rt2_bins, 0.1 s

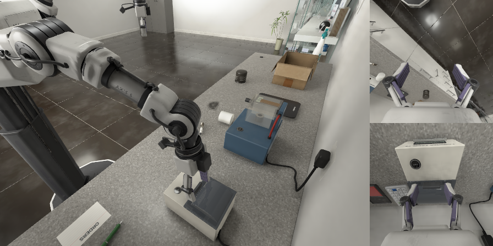R 689 -590 107, 13 -14 -98, 71 71 0, 60. L 563 247 330, 0 0 -100, 0 100 0, 96. Camera 627 -856 545, 10 78 -62, 99 -15 -3

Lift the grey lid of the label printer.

0 128 128 128 128 128 128 154 128 128 128 128 128 128 0
